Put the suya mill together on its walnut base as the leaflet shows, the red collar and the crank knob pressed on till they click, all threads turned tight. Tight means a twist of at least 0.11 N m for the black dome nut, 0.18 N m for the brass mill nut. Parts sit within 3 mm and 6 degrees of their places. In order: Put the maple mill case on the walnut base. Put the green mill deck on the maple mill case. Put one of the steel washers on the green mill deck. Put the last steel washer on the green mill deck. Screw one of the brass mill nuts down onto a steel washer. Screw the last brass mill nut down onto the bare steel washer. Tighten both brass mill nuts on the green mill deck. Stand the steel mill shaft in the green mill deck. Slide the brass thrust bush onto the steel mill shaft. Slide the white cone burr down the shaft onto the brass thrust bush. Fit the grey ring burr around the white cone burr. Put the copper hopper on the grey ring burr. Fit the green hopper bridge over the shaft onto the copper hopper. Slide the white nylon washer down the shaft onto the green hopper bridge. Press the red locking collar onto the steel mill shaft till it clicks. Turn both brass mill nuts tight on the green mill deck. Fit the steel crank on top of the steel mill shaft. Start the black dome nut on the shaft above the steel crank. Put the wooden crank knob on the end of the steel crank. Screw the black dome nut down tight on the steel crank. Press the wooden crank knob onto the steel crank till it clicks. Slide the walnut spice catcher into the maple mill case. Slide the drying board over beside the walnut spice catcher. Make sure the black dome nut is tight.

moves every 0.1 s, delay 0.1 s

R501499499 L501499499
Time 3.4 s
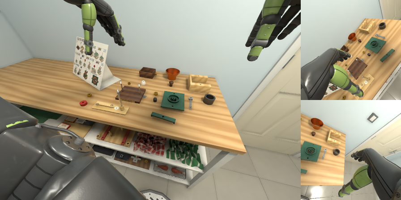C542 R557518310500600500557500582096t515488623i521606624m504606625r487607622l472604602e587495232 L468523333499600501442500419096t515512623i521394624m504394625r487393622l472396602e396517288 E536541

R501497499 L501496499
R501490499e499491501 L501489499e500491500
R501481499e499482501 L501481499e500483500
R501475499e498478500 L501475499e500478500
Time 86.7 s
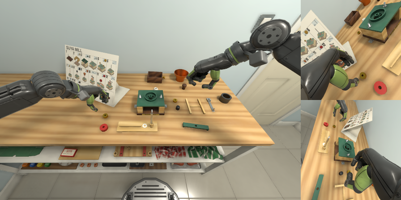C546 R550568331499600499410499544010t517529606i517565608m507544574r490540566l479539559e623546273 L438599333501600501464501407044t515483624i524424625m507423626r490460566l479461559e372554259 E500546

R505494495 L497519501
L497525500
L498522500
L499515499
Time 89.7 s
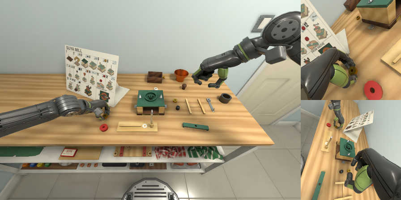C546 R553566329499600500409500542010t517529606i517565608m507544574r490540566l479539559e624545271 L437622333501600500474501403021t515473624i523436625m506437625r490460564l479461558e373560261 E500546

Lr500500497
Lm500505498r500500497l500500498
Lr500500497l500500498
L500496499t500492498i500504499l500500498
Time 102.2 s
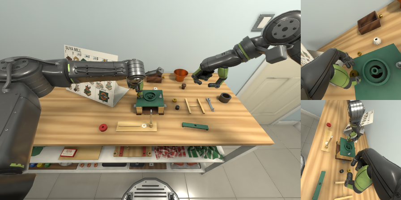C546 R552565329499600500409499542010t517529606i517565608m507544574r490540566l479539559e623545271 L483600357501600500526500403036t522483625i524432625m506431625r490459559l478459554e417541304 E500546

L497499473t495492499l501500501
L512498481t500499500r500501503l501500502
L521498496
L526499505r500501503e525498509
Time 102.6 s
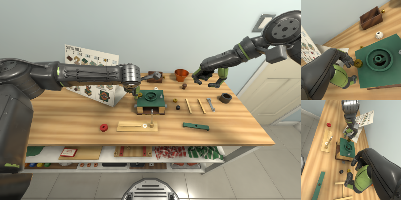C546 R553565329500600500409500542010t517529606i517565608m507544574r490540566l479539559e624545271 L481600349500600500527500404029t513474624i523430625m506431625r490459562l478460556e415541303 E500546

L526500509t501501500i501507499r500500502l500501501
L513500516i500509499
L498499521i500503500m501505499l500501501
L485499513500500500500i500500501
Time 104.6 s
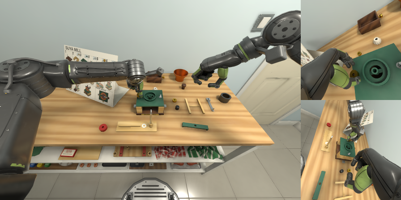C546 R552566329499600500409499542010t517529606i517565608m507544574r490540566l479539559e623545271 L482600357500600500526500403037t521483625i524431625m506431625r490460566l479461560e417542305 E500546

L498499473
L512499481t500499500
L521499496t502501500
L526499505
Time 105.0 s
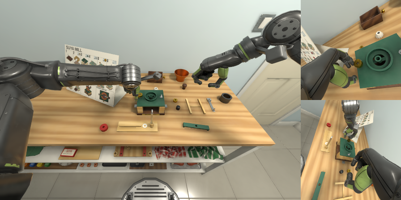C546 R553565329500600500409500542010t517529606i517565608m507544574r490540566l479539559e624545271 L481600349500600500527500404029t513474624i523430625m506431625r490460566l479461560e416540303 E500546

L528499507t501501500
L518499503i500509499m500501500
L508499498i500504500
Li500501500m500507499
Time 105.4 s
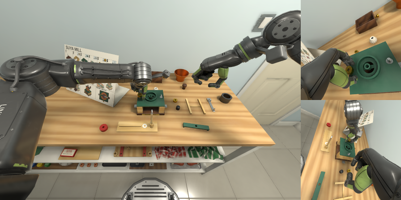C547 R553566328499600500409500542010t517529606i517565608m507544574r490540566l479539559e624545270 L490600352500600500527500404032t515475624i524431625m506425626r490460566l479461560e423541305 E500546

Li500499500m500508498
L498500500m500509498
L494500511i500499500m500510497
L489500520m500510497
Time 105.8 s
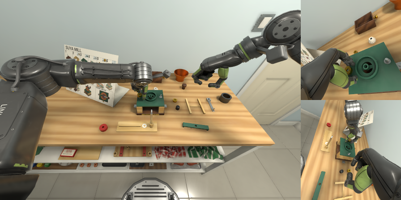C546 R553565328499600500409500542010t517529606i517565608m507544574r490540566l479539559e624545270 L490600353500600500526500404031t515475624i524432625m507426626r490460566l479461560e423541306 E500546

L484499513m500504499e491499497
L481499501m500497501
L477499497
L477499494t495493499m500496501
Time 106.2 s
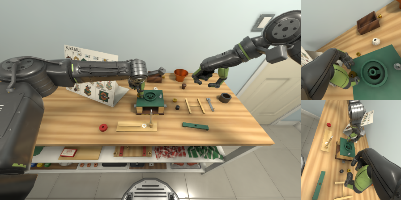C546 R553565328499600500409499542010t517529606i517565608m507544574r490540566l479539559e623545271 L485600358500600500526500403034t519482625i524431625m507435624r490460566l479461560e420541305 E500546

L484499483t494489499
L497500472
L512499481t500499500
L522498497t501502500e518497507
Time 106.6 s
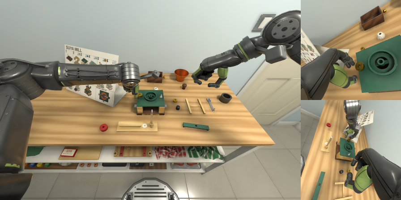C546 R553565329500600500409500542010t517529606i517565608m507544574r490540566l479539559e624545271 L480600350500600500526500404028t513474624i524431625m507431625r490460566l479461560e414541302 E500546

L526499506e525498509
L526499509t501501500e523500508
L513499515i500508499e514503505
L498499520m500505499e504504502
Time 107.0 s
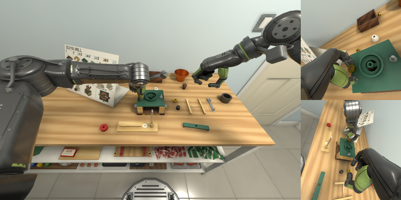C546 R553565328500600500409500542010t517529606i517565608m507544574r490540566l479539559e624545270 L488600352500600500527500404033t514475624i524429626m506426626r490460566l479461560e423540305 E500546

L485499513i500501500e492502498
L479499502i500499500
L476500496
L476500493t493495499
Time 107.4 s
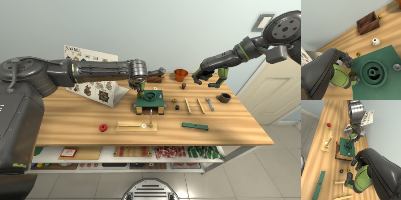C546 R552566328499600500409499542010t517529606i517565608m507544574r490540566l479539559e623545271 L485600358500600500526500403034t521480625i524432625m506431625r490460566l479461560e420541305 E500546

L484500483t492491499
L497499473t496493499
L512499481t500499500
L521498496e519497507
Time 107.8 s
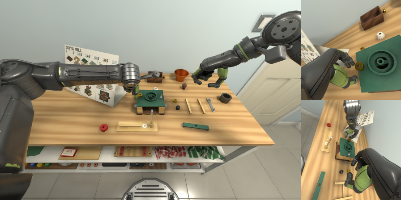C546 R553566329500600500409500542010t517529606i517565608m507544574r490540566l479539559e624545271 L480600350500600500526500404029t513475624i524431625m506431625r490460566l479461560e414541302 E500546

L526499506t502501500e525499509
L526499509t501501500i501507499e523500508
L513499515i500509499m500501500
L498499520i500503500
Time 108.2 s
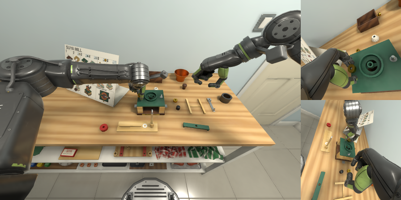C546 R553565328500600500409500542010t517529606i517565608m507544574r490540566l479539559e624545270 L488600352500600500527500404033t515475624i524429625m506426626r490460566l479461560e423541305 E500546

L485499513i500499500m500502499
L479499502
L476500496i500499500
L476500493t493494499
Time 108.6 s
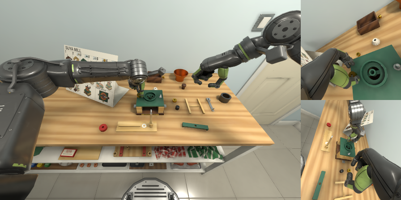C546 R552566328499600500409499542010t517529606i517565608m507544574r490540566l479539559e623545271 L485600358500600500526500403034t521480625i524431625m506431625r490460566l479461560e419542305 E500546

L484500483t493490499e487496494
L498499473
L512499481t500499500
L521499496t501501500
